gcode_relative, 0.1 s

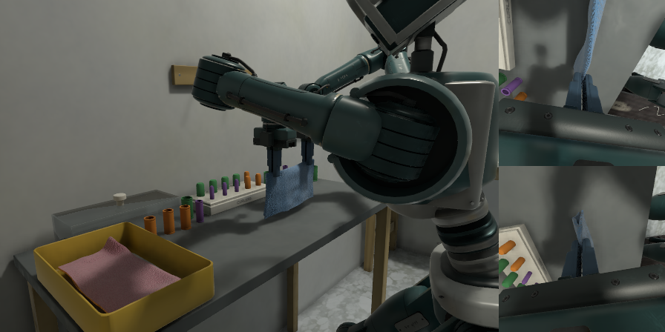R 340 -280 146, 2 0 -100, -98 21 -2, 4. L 372 -98 145, 1 -1 -100, -98 22 -2, 4. Base. Camera 9 723 345, 46 -86 -20, -88 -47 -2

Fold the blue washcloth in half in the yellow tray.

T1 G91 G1 X5.5 Y0.2 Z8.6 A0.2 B-0.5 C1.4 S0.0
T2 G91 G1 X-0.1 Y1.4 Z8.5 A-0.4 B-0.6 C1.5 S0.0
